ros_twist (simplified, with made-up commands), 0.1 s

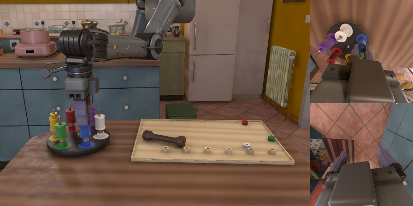R 497 -261 838, 0 0 -100, 0 -100 0, 94. L 472 688 961, 0 0 -100, 37 93 0, 20. Base. Camera 484 1438 1247, -26 -91 -31, -96 28 -1

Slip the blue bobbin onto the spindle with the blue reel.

right_twist: {linear: {x: 0.000, y: 0.000, z: 0.000}, angular: {x: 0.00, y: 0.00, z: 0.00}}
right_gripper: {position: 0.094}
left_twist: {linear: {x: 0.000, y: 0.000, z: 0.000}, angular: {x: 0.00, y: 0.00, z: 0.00}}
left_gripper: {position: 0.035}
cmd_vel: {linear: {x: 0.000, y: 0.000}, angular: {z: 0.00}}
